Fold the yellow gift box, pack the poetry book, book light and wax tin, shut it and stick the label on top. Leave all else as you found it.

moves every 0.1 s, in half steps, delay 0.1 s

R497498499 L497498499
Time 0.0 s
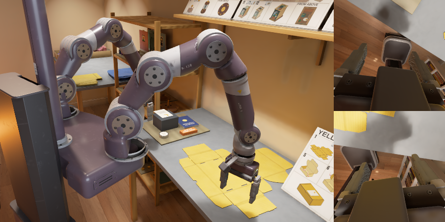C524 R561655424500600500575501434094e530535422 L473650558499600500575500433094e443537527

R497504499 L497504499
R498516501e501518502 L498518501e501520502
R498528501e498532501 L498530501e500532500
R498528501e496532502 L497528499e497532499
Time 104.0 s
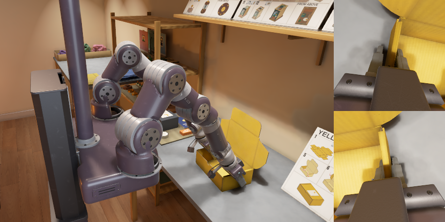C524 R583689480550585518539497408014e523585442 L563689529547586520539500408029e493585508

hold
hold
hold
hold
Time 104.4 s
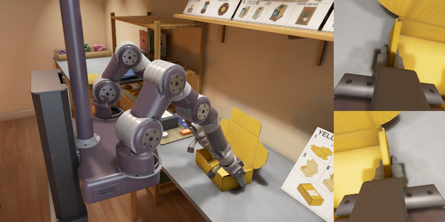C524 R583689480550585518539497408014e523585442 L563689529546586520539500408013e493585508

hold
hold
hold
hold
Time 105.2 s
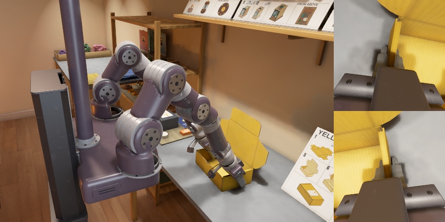C524 R583689480550585518539497408014e523585442 L562689529546587520538500408013e493585508

R502510495 L504518498512492502507e496530484
L503518497508494499507e495526489
L502518499508494499500
L501518502512492497507
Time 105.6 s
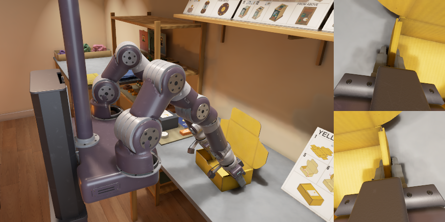C524 R583689480550585518539497408014e523585442 L562690530544586525540505409016e494586506

L500516504518488501500
L498514505523484504507e503534475
L499514503520486502507e506530478
L500514500513488501507
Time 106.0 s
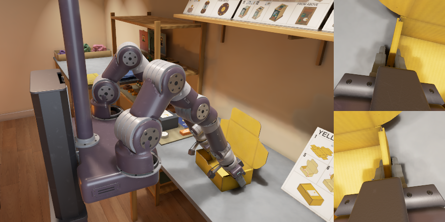C524 R583689480550585518539497408014e523585442 L562690530542585532544512411020e494588504

L500516500511490500507
L500516500511492500507
L500516500508494499500
L501514497508494499507
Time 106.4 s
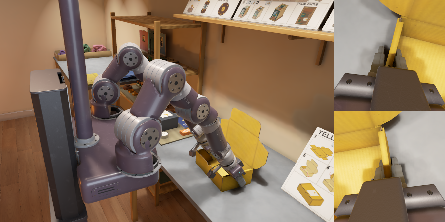C524 R583689480550585518539497408014e523585442 L562690531540584536545515412024e495588503

R503510497498500494525 L501514497506496498516
R504506498500502494500 L501510497498502494500
R502502499 L501504497490506491500
R502498504501502493500 L499498498492506490500e480502508
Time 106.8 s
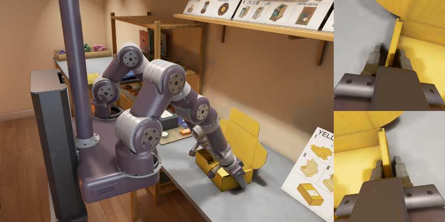C524 R583689479550584518538497408039e522585442 L562690530542585533545513411040e494588504

R500490504504504494500 L497488499497506493500
R489462500499504503500 L490460496497504499500
R477428496493502509500e517400521 L481426490495500509500e496468500
R470410491491502515500 L473412487492498518500
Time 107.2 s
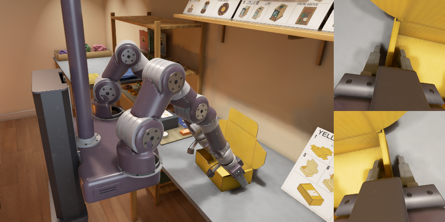C524 R583686480551584517536498407039e521582441 L561686529545585527541507409040e491583505

R467414494490502519461 L467410488487500527461
R458440528492504523500 L463436526490504528500
R447470565495504524500 L459468564494508528500
R443482582493506525500 L455482581496508528500
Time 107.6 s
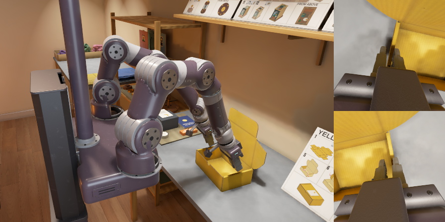C524 R575669481540591512535497406001e526557449 L555669530531592522540508409001e492564507

R442482580489510522500 L455484579494506528500
R438484575490510523500 L452480578490506528500
R431482580492508533500 L448478580483510527500
R429480590496508538500 L450478583479512522500
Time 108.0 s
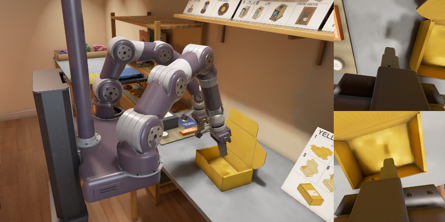C524 R564665499525597503529496404000e525552464 L546665548513598516533511406000e495558519

R428480594498508533500 L451478587479512517500
R440482576499508524500 L460482571485508511500
R468490537 L477490533493504505500
R490496506 L493494505
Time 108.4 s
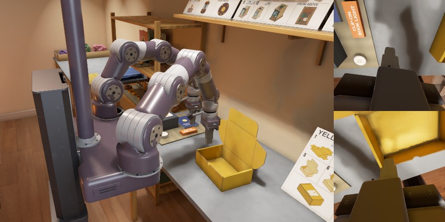C524 R549661518502600499523499403000e521558472 L536661566501600501524500403000e493559533

Le525476518
hold
hold
hold
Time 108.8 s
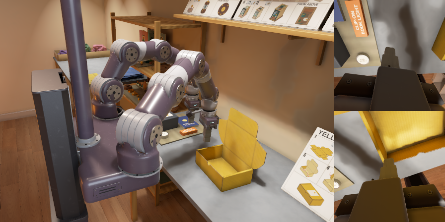C524 R548660519500600500523500403000e521558472 L536661567500600500523500403000e493559534

R498498501 L497498499
L497498497
hold
hold
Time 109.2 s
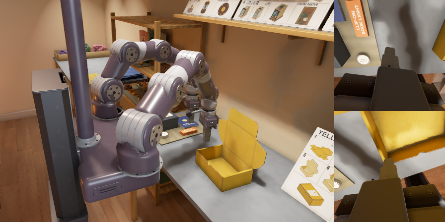C524 R548660519500600500523500403000e521558473 L536661567500600500524500403000e493559534

hold
B502502501
B507507505
B515516510
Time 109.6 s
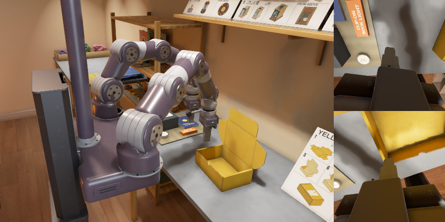C524 R548660520500600500523500403000e521558473 L535661568500600501524500403000e493559534

B524525515
L501504508498500501500 B531532520
B536538524
L498500501 B540543527
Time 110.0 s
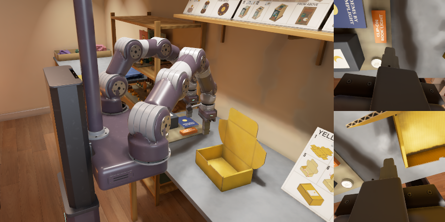C524 R550660541500600500528500404000e525559489 L535661588500600500529500404000e494559550

B542545528
B543545529
B542544528
B539542526
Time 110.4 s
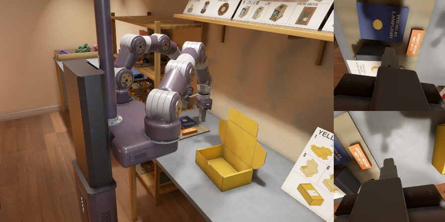C524 R549661575500600500537500407000e529558521 L530661621500600500537500407000e493559578

B534537523
B528530519
B521522515
B513514509
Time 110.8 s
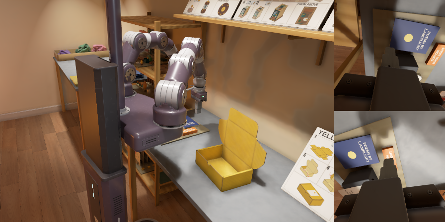C524 R547661602501600500543500410000e530558547 L524661646500600500543500410000e490558602

B505505503
hold
hold
hold
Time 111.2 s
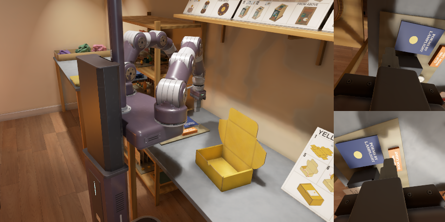C524 R546660605500600500544500410000e530558553 L524661648500600500544500410000e489558607

hold
hold
hold
hold
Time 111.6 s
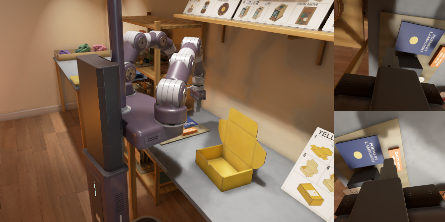C524 R546661605500600500544500410000e530559554 L524661649500600500544500410000e489559607

hold
hold
R508540510 L482540488
R515582520 L468580479
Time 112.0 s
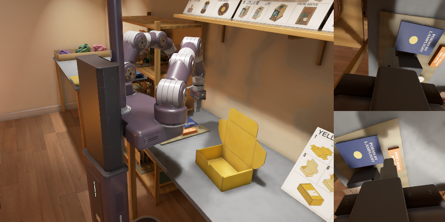C524 R546661605500600500544500410000e530558553 L523662649500600500544500410000e489559607

R509602516 L478600483
R501602508 L495600489
R499586503 L501584491
R497562499 L500560494
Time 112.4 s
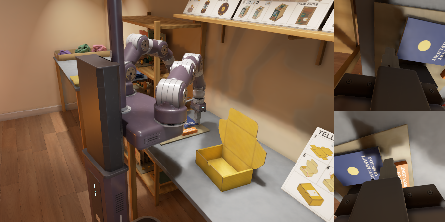C524 R548683609500600499544499410000e532578558 L519684645500600499544500410000e491571610

R493532505 L503532486
R490508513 L509508479
R491498515 L511498478
R494500511 L508496482
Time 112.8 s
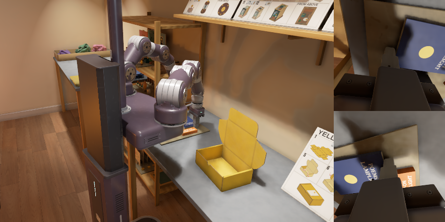C524 R547689611500600500544500410000e531586560 L521690643500600500544500410000e493577611

R497500508 L505498487
R497500508503500501500
hold
hold
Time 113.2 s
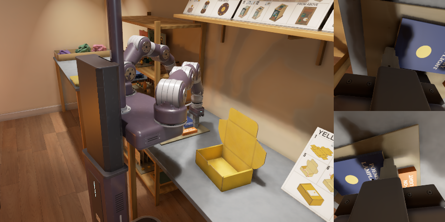C524 R547689611501600498544498410000e531588560 L521690642499600501544501410000e493577610

R494484507 L505482491
R494464507 L505462491
R494438507 L504438490
R493416505 L502420488
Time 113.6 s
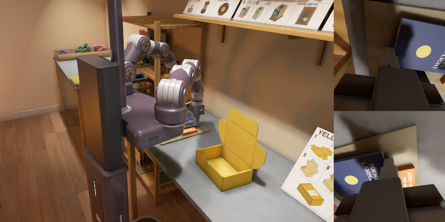C524 R547685611501600498544498410000e531585560 L521685642499600501544502410000e493573609

R493406505 L502412488
R494412500 L502416484
R494444474503498503500 L503446454496498500500
R494474444503494503500 L500478422496494500500
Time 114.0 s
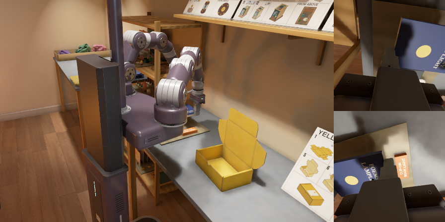C524 R547668610501600499544499410000e530570558 L521667641500600502544502410000e490560605

R493486429503492503500 L498492406497492499500
R491488426503492503500 L499492403497494497500
R489490427502494504500 L499492403497494497500
R490490428502494504500 L500492405497492497500
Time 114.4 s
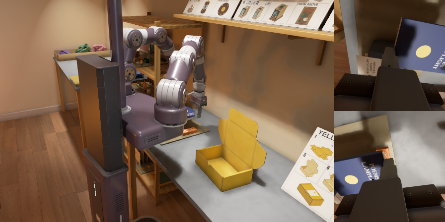C524 R547666593501600499549499413000e531556551 L519666622499600502549502413000e489552596

R491490430502492504500 L500494405497492497500
R491490435502492504500 L502494410497494497500
R491492463 L504494442
R493494492
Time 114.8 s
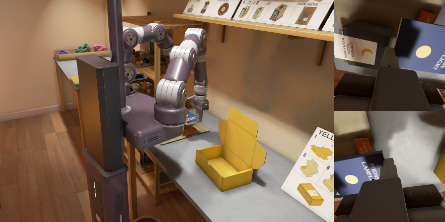C524 R547665577501600499553499415000e533548545 L517665605498600502553503415000e488547585

L510496492
hold
hold
hold
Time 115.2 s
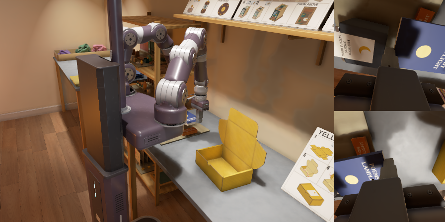C524 R547665577501600498553498415000e533547544 L517665604498600501553502415000e488547584

B497498497
B487491488
R492494506505500502500 B474483477
L508492482 B463477468
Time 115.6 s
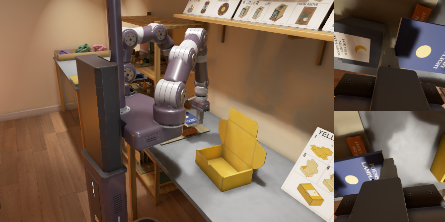C524 R547665572501600497551497414000e532547540 L518666600498600501551501414000e488547581

Re501500502 Le497506499 B456473463
B456473463
B461476466
B470481474
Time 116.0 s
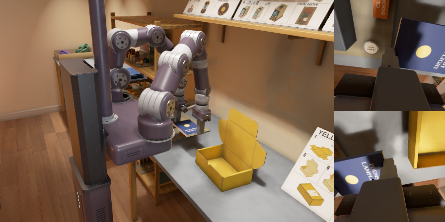C524 R544664540501600499541498409000e527547514 L518664571499600502541502409000e487547559

B483489485
hold
hold
R496500517
